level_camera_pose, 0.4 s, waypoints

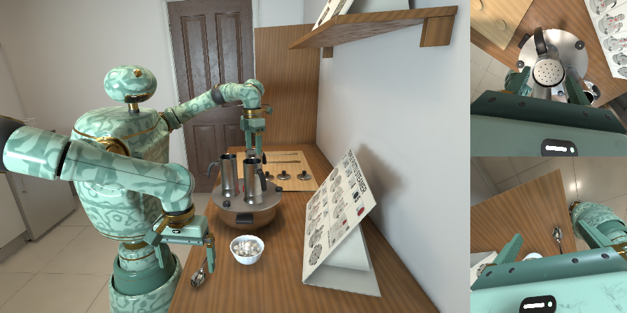R -138 427 477, 0 100 0, -98 0 19, 110. L 53 298 930, 0 100 0, 40 0 -92, 70. Base. Camera 1388, -2 33 94, 100 6 0
R465607369500600500402500519110 L513574483500600500540500408070 B500500500

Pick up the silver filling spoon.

R466607369 L514574483500600500540500408070
